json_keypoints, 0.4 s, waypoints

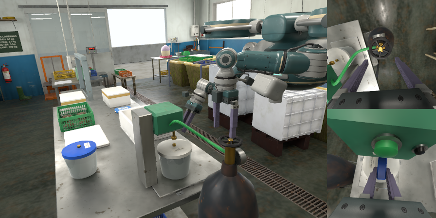R 402 -250 219, 55 0 -83, 0 -100 0, 24. L 428 68 345, 0 0 -100, 12 99 0, 80. Camera 886 580 653, -40 -86 -32, -89 44 -6
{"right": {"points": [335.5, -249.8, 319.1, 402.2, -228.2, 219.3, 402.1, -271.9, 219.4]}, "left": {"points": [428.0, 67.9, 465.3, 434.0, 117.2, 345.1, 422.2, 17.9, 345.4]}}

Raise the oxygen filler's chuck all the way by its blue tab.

{"right": {"points": [334.7, -249.6, 324.3, 402.2, -217.2, 224.9, 402.1, -282.9, 225.1]}, "left": {"points": [428.3, 67.6, 465.2, 434.4, 116.8, 345.1, 422.6, 17.5, 345.4]}}
